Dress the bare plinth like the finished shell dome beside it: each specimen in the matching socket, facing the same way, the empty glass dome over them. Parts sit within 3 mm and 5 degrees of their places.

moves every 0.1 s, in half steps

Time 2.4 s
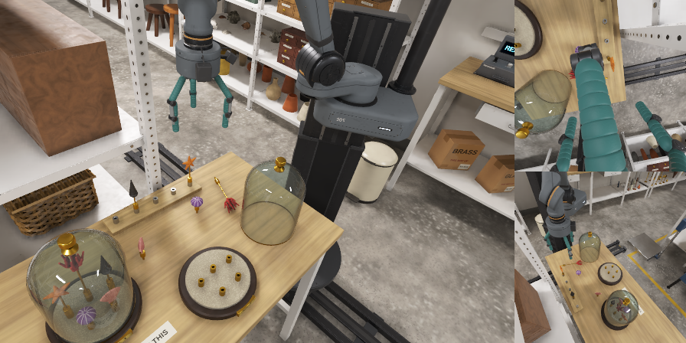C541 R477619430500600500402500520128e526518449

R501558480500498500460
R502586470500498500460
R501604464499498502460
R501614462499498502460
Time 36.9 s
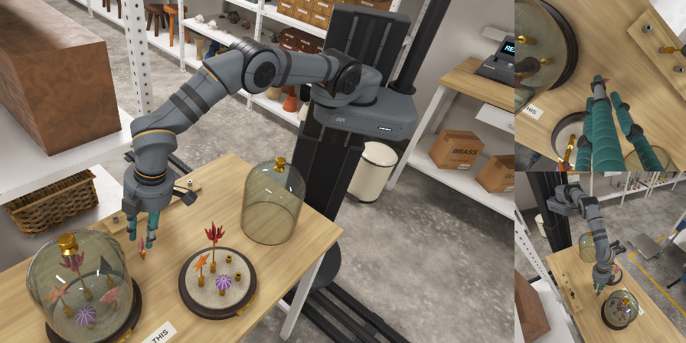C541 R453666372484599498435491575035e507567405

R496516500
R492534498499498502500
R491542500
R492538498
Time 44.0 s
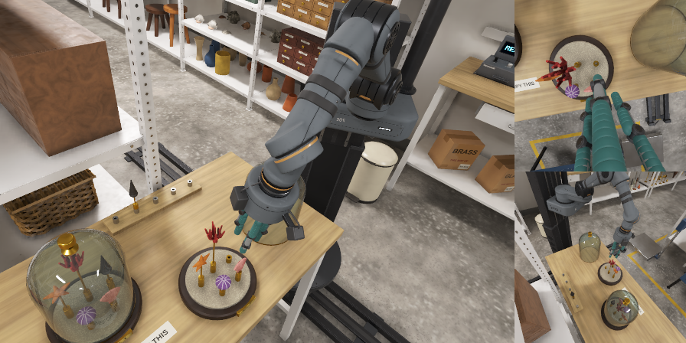C541 R514646365484598512519491598038e553537393

R461434575499498497500
R432460575497496496500
R408482576497494496500
R395496576497494496500
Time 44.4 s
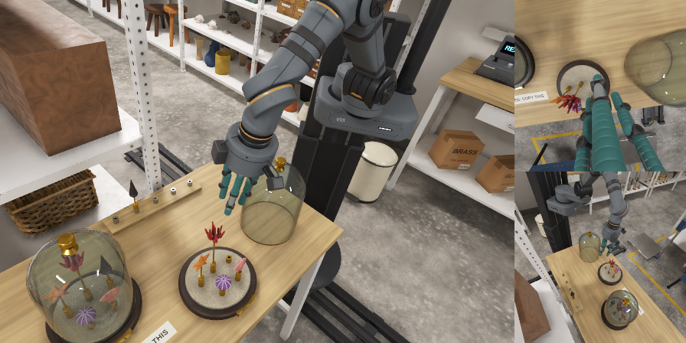C541 R503637378485598510516493598038e547529406

R393500575496494495500
R393500575496494495500
R393500575495492497500
R394502573495492497500
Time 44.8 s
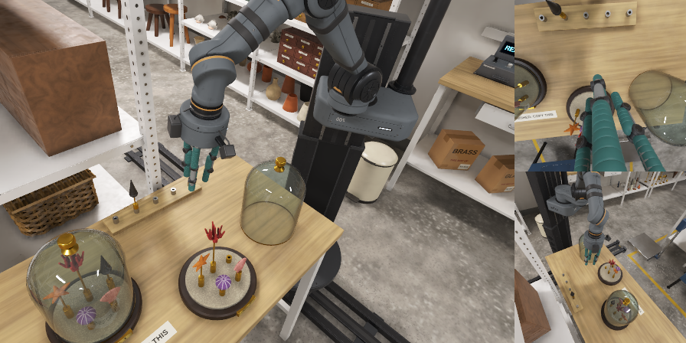C541 R478636397488599505510496599038e529531417

R393502571495492497500
R396506561495494497500
R395516549494494499500
R400534523
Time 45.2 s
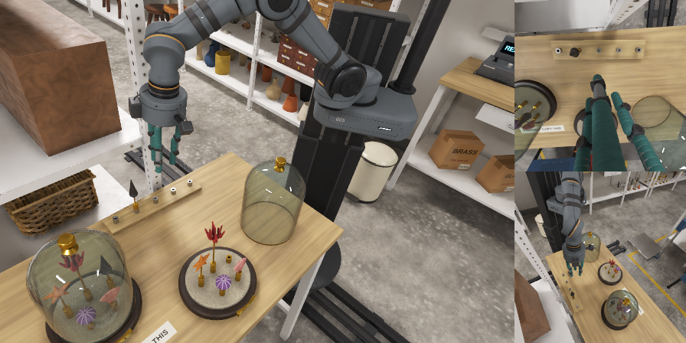C541 R457637409491600501506499600038e511538428

R408548499
R429552485499498502500
R452546484
R476526490
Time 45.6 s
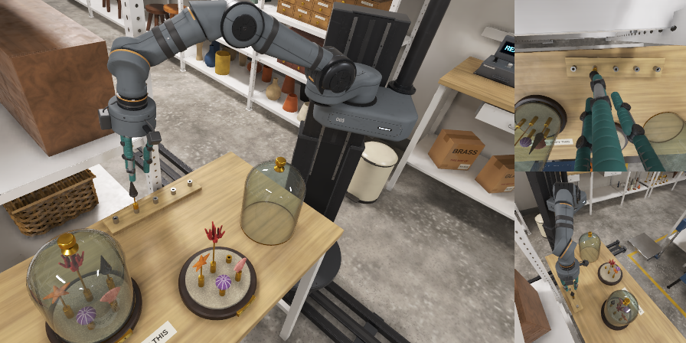C541 R439649409492600500504500600038e497554429

hold
hold
R501500498
hold
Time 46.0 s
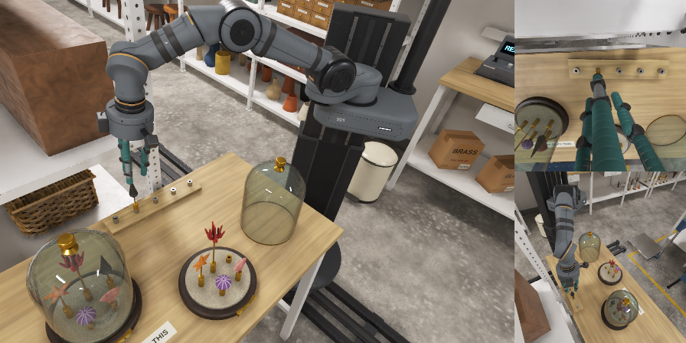C541 R438649409490600500504501600038e497555428

hold
R499516497
R497534494502502501500
R494552495
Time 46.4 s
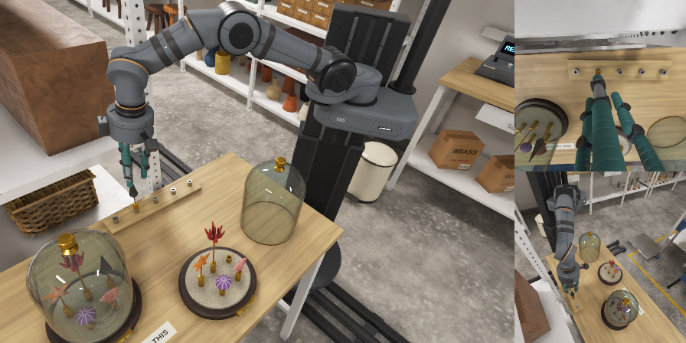C541 R438653408490600500505500600038e496558428

R493560496
R493560501
R493550501499500502500
R496536500
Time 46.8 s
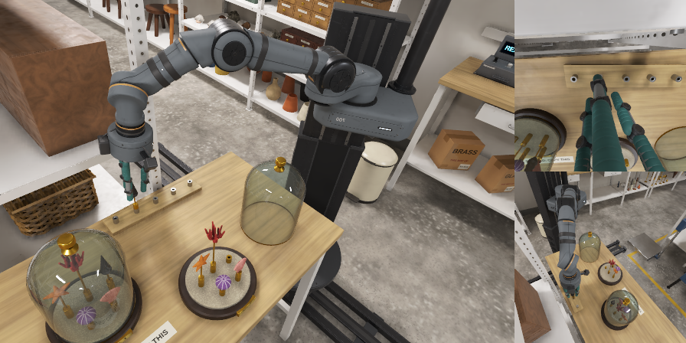C541 R437664408490600501505500600038e494566427

R498522499
R498510499
hold
R499500502
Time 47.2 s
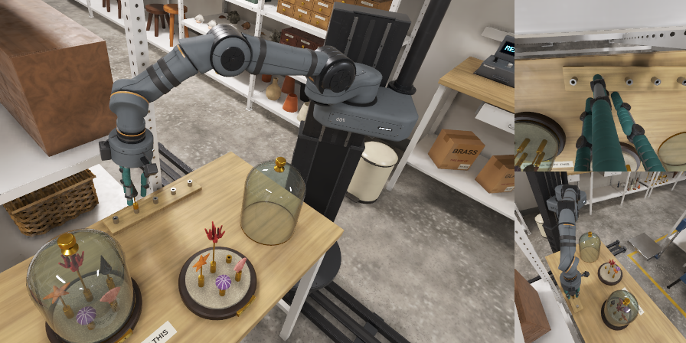C541 R436668408490599500505500600038e493569426

hold
R500500500500500500480
hold
hold
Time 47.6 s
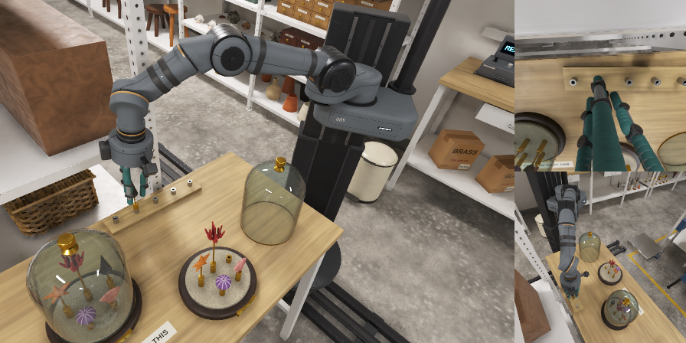C541 R436668408490599500505500600030e493568426

hold
hold
hold
R500498500
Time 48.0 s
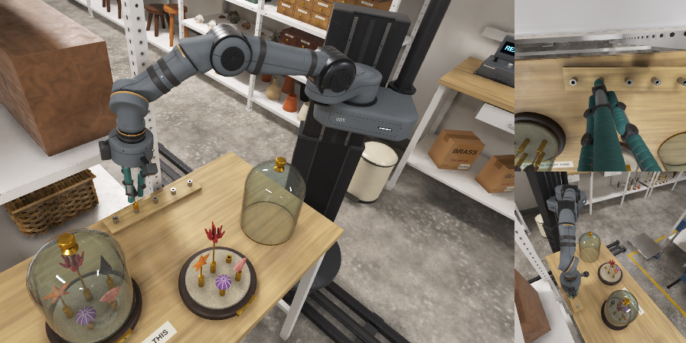C541 R436668408490599500505500600021e493568426

R500488500
R504478502
R517466511
R534458518
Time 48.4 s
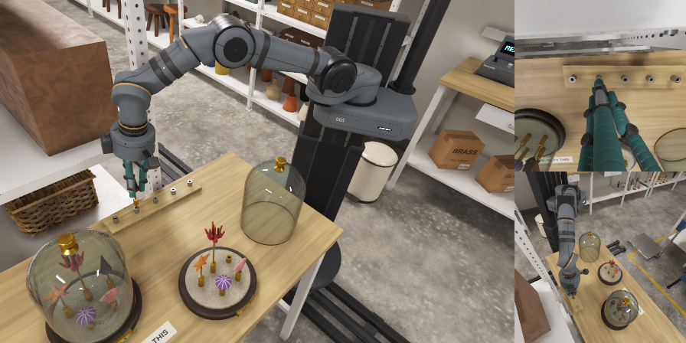C541 R438663410489599500505500600021e495564427

R560454520
R582458516501498498500
R597472496
R604486473504496497500
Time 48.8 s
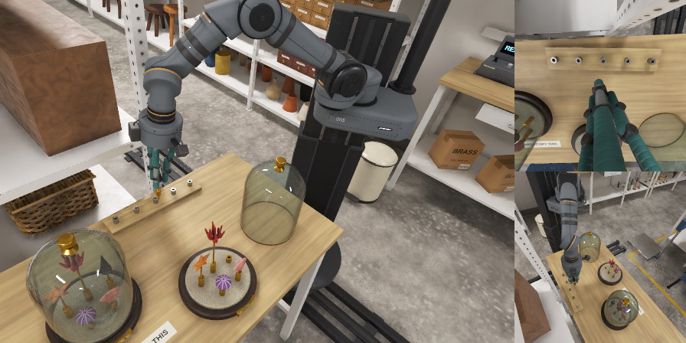C541 R453656411489599499504501600021e506547427

R608496453e577464456
R609500442503496499500
R610500440501496498500
R609500442501496498500
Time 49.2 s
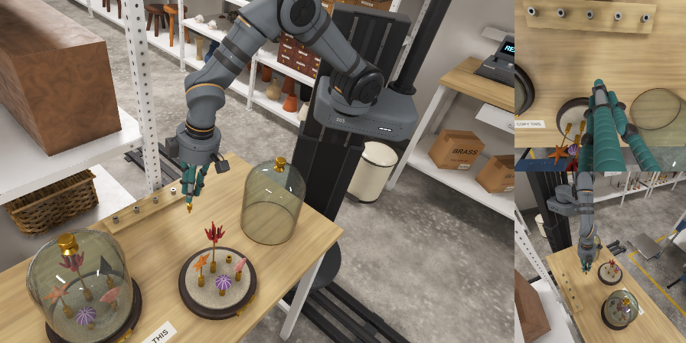C541 R480655399489599500500500600021e523539417

R606500443501496498500
R605500437501494498500
R591500428
R575502422500498500500
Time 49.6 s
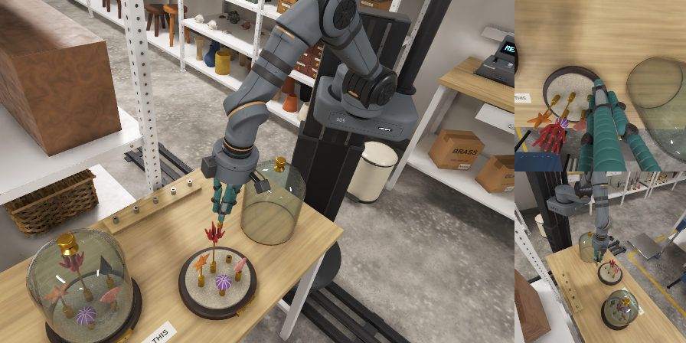C541 R499655386489599500497499600021e538536408

R549506419500498500500
R525512425
R510518446
R501520471
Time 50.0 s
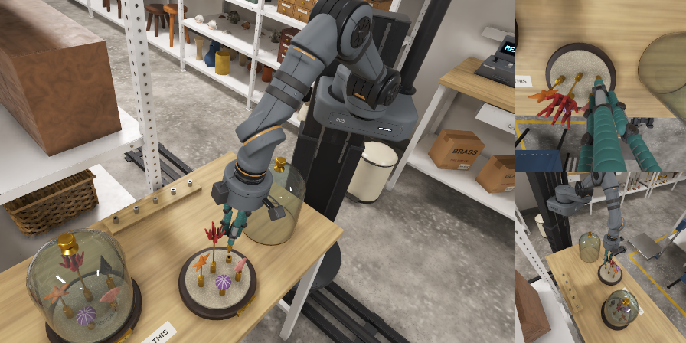C541 R506658371489599501497499600021e543540398

R498512490
hold
R500500500
hold
hold
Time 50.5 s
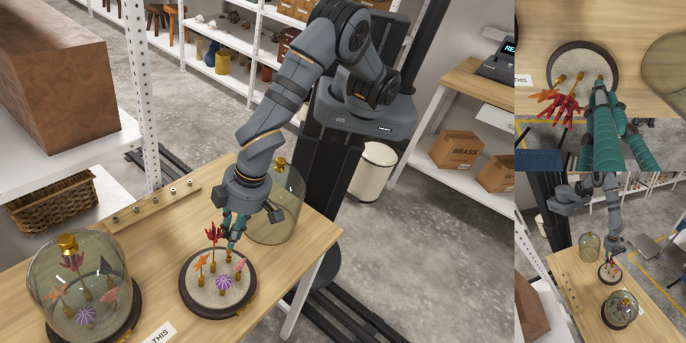C541 R506659370489599500497499600021e542542398

R500502500502500496500
R500504500504500493500
R500508500
R500510500502500496500
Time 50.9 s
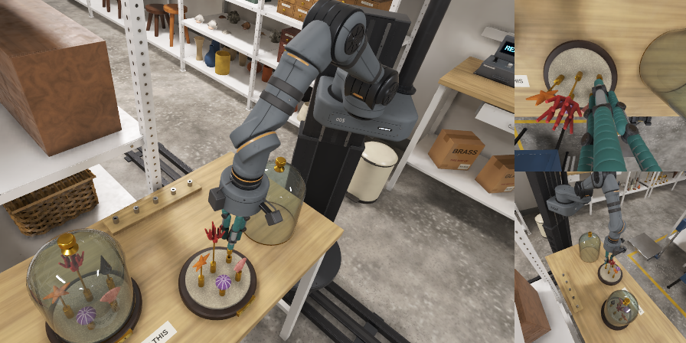C541 R506660370492600502497498600021e541543397

R500510500
R500510500
R500510500
R500510500
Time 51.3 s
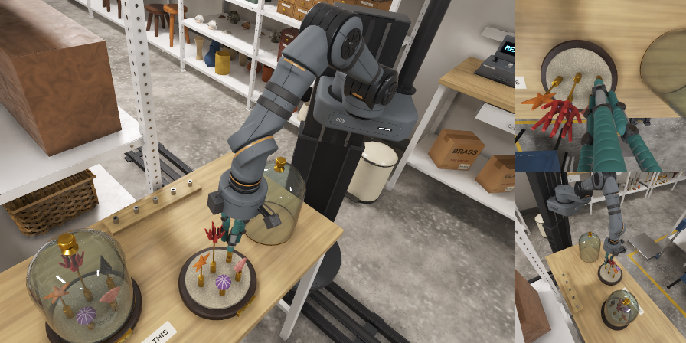C541 R506662370493600503497497600021e539545396

R500510500
R500508500
R500508500
R500508500
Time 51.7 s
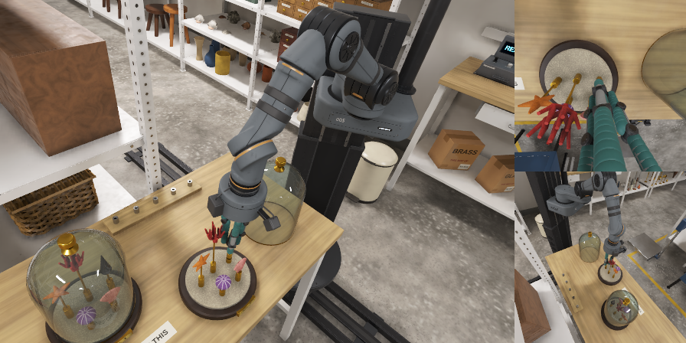C541 R506664370493600503497497600021e539546395

hold
hold
R500502500500500500513
hold
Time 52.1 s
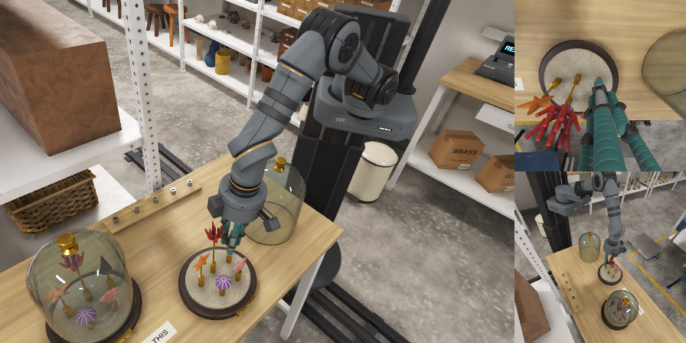C541 R506665370493600502497497600023e539547395

hold
hold
hold
hold
R500496500
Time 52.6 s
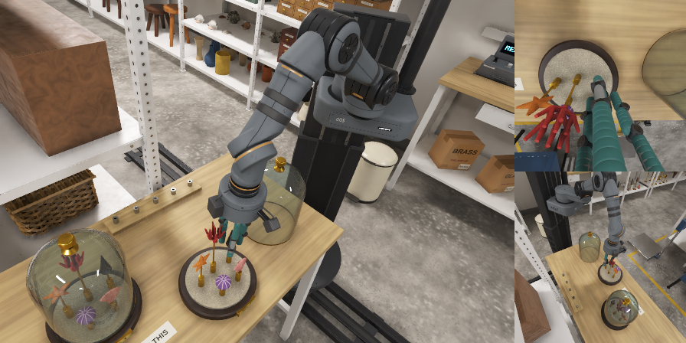C541 R506665370493600503497497600034e539547395

R501486498
R503474499
R504460500
R504450500
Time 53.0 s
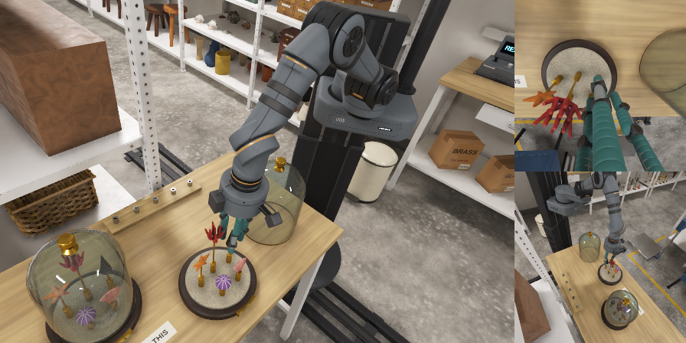C541 R506660370493600502497497600034e541543397

R504446500
R504448500
R503456499
R503468499
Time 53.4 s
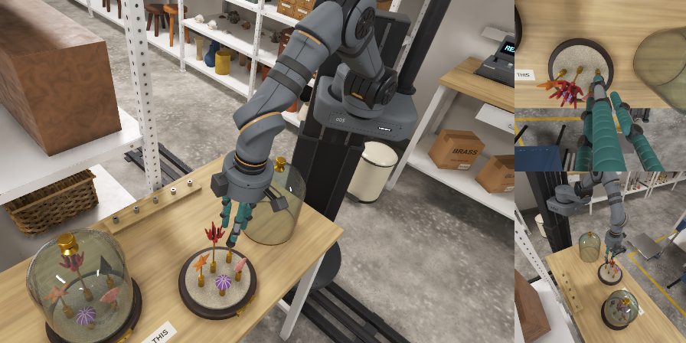C541 R507650370493600502496497600034e544537400

R503482499500500500500
hold
R500500500
hold
hold
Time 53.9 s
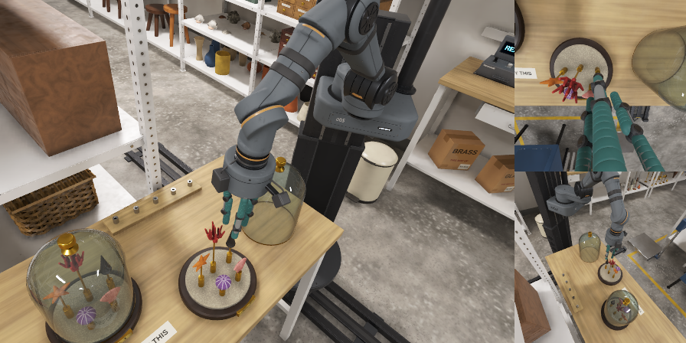C541 R507646370493600502496497600034e545535401

R500492500e500492500
R500476500e500476500
R500460500e500462500
R500450500e502454501
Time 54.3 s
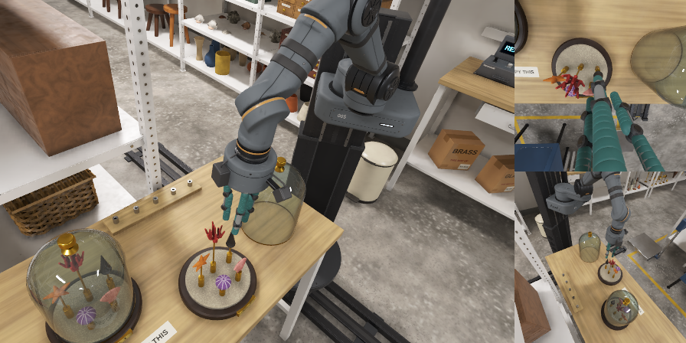C541 R507641370493600502496497600034e545531401

R500448500e502454501
R500454500e500456500
R500458500e500456500
R500458500e500456500
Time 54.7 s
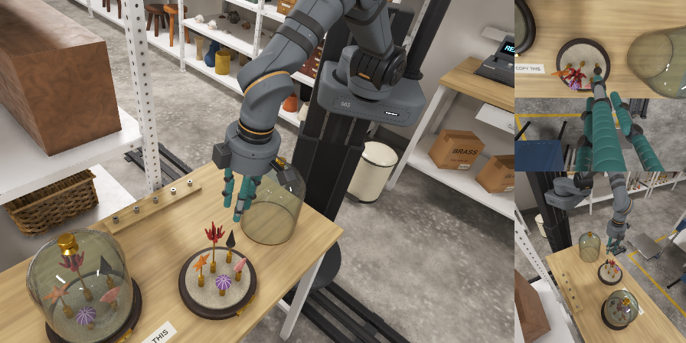C541 R507631370493600502496497600034e545521401

R500458500e500458500
R500466500e496464498
R500484500e496476495
hold
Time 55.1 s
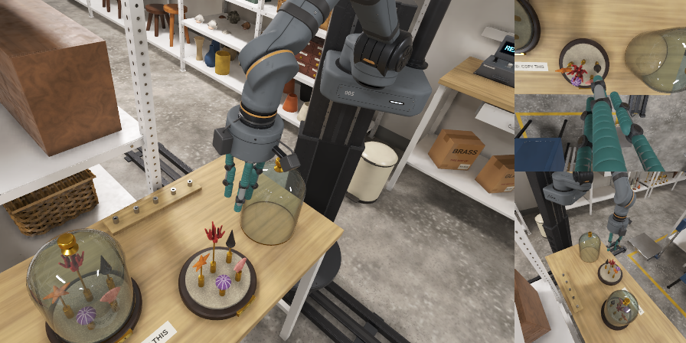C541 R507624370493600502496497600034e545513401

R500500500
hold
hold
R515496523498508499516
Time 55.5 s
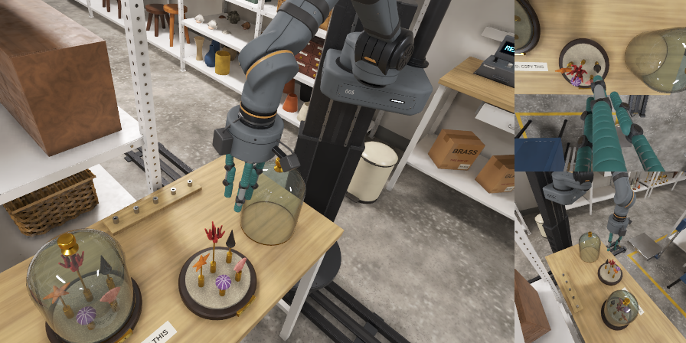C541 R507624370493600502496497600034e545513400

R532494551499518497500
R549490575497526496500
R558488591497532496500
R563486600498536495500
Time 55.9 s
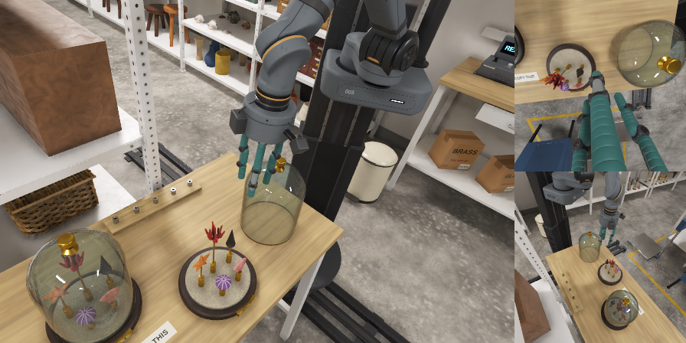C541 R515622382495600501511499599051e551505409

R565488601499536493500
R561492595501534494500
R556498588500532496500
R544506568500524496500
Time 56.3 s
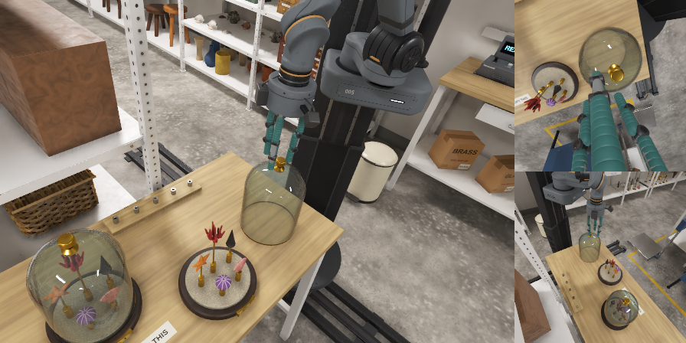C541 R528620403498600500536501593050e559497421

R529510544502516496500
R512508520
R502504505
hold
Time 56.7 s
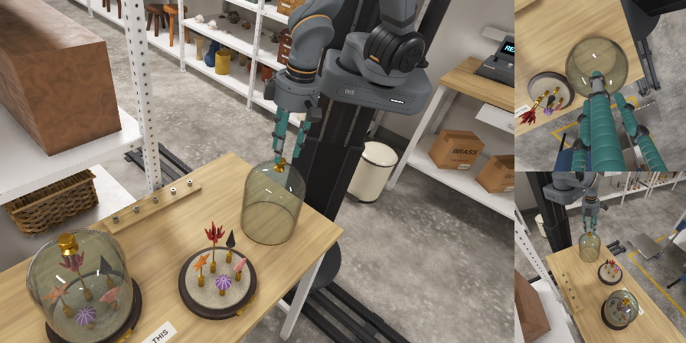C541 R533622411500600500546500589050e560496424

hold
R499514502500502500500
R496528503
R496536503e474522489
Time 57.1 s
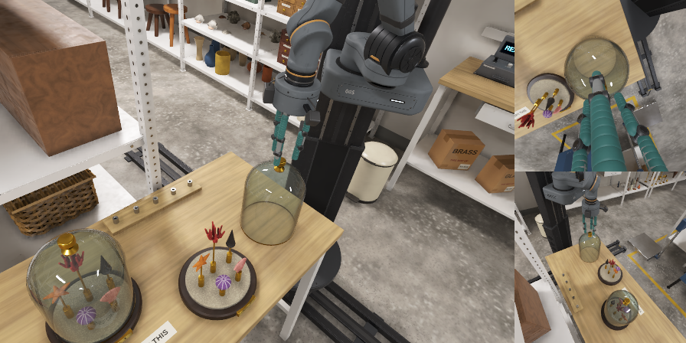C541 R533625411500600500546500589050e557498423

R497536501e483526489
R500528500e487522491
R502518501e496514495
hold
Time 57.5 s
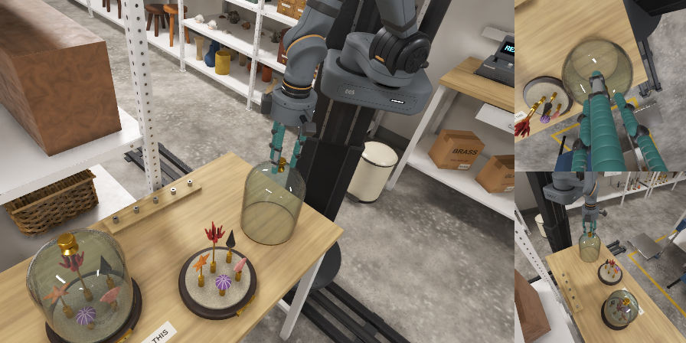C541 R533631411500600500546500589050e554503421

R500502500
hold
hold
R500500500500500500460
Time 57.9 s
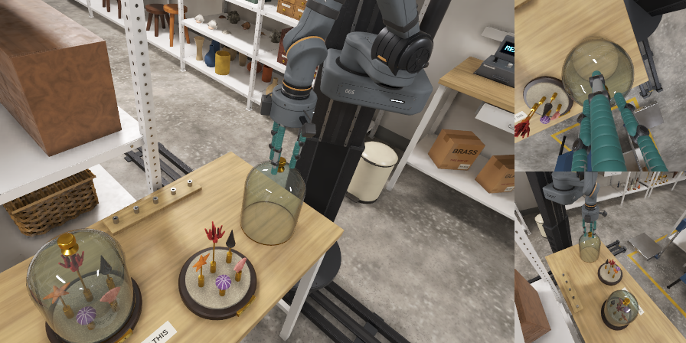C541 R533631411500600500546500589050e554503421

R500500500500500500460
R500500500500500500460
R500500500500500500460
R500500500500500500460
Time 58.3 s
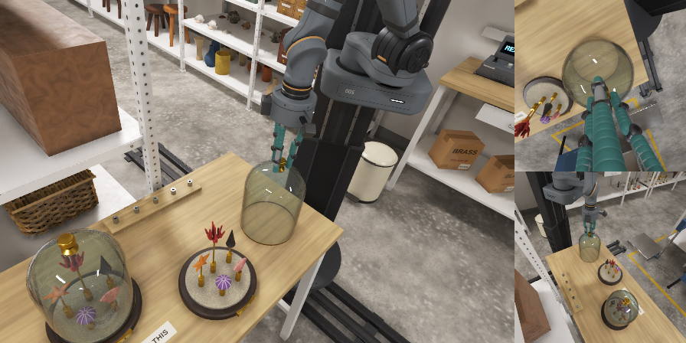C541 R533631411500600500546500589029e554503421

hold
hold
hold
hold
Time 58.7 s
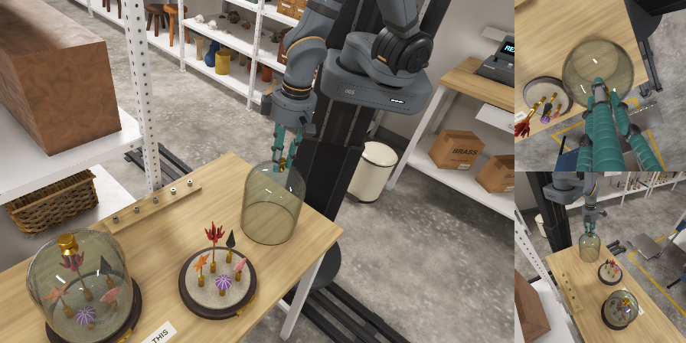C541 R533631411500600500546500589028e554503421

hold
hold
hold
R500490500
R498472499
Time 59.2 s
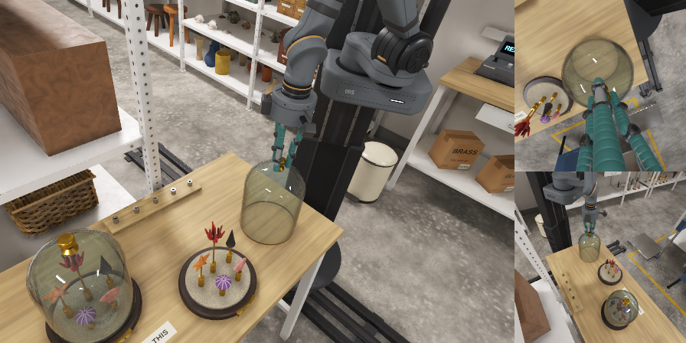C541 R533631411500600500546500589027e555503421

R495444493
R488418485
R485396477
R483388473
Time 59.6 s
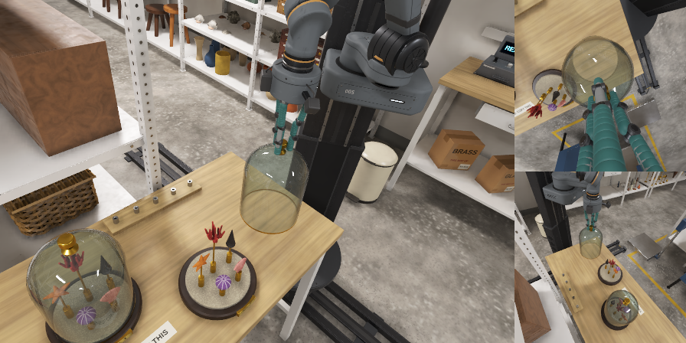C541 R531612407501600501546499589027e564496424

R480386469
R478388468
R480388469
R480388469
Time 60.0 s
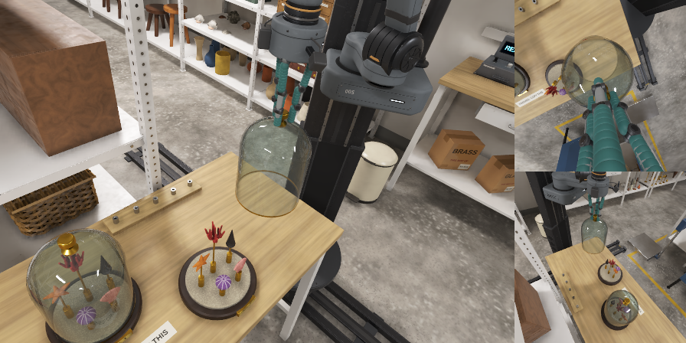C541 R526591402501600501546498589027e572491428

R478396464497502501500
R474410455
R463434440497500501500
R451462425
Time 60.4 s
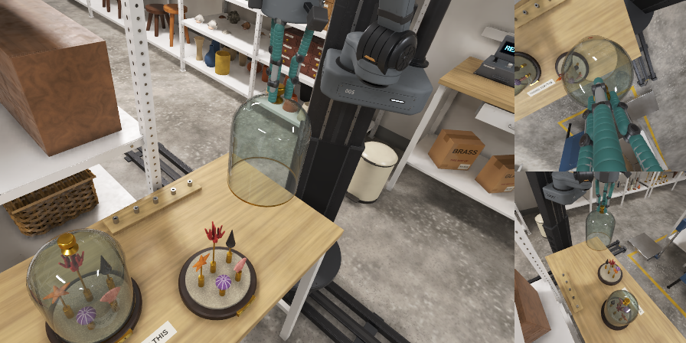C541 R520572392501600502547498588027e567492425

R443490414
R442510409
R445532415
R450552422
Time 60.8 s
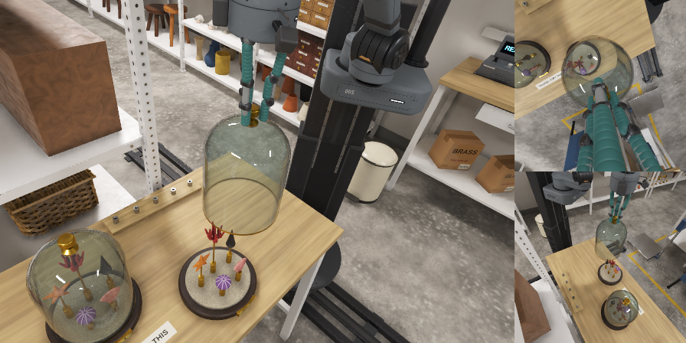C541 R508575373501600501547498588027e552500412

R456564432
R462570442
R471564460
R483550476
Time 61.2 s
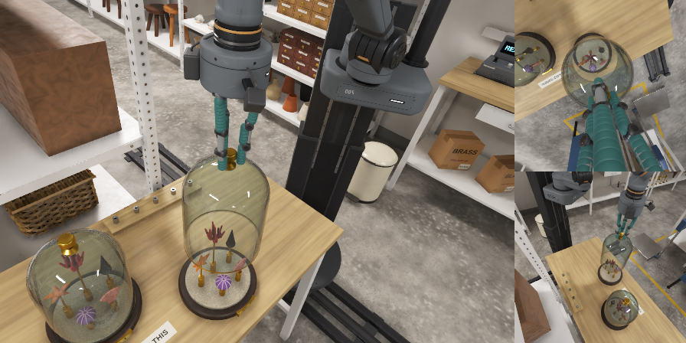C541 R500592360501600501547499589027e542512402

R494528490
R498508499
hold
hold
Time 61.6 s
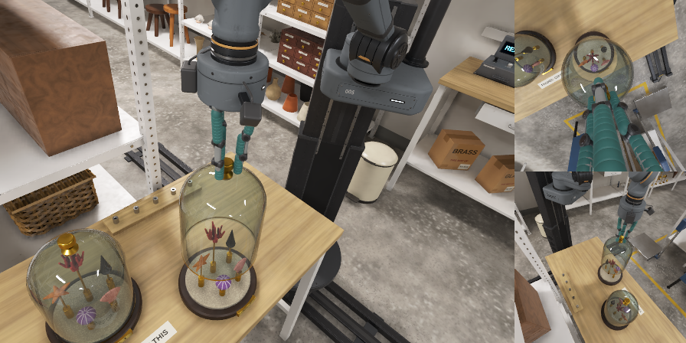C541 R499595359500600500546499589027e541514401

hold
R502494501
hold
R504494502
R504494502
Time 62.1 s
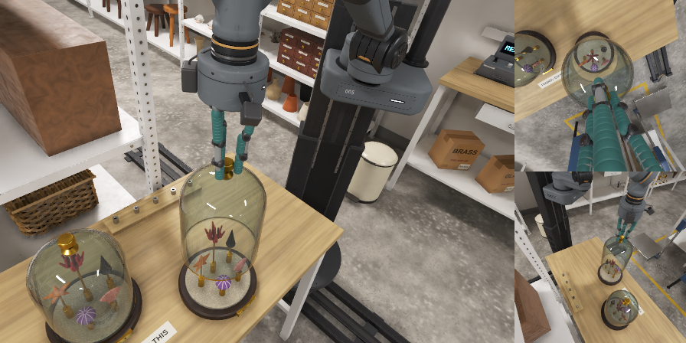C541 R499595359500600500546500589027e541514401

hold
hold
R500502500
R500510500
R500526500501500498500
